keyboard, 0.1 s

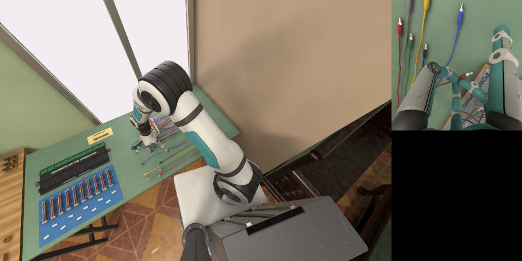R -262 789 359, 5 99 -16, -1 16 99, 2, tips 0 -9 132, 100 -32 140, 7 9 132, -5 5 132, -92 -30 144. Base. Camera 832, 0 85 52, 100 0 0

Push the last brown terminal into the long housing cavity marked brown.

> d5 w7 k2 e8 x2
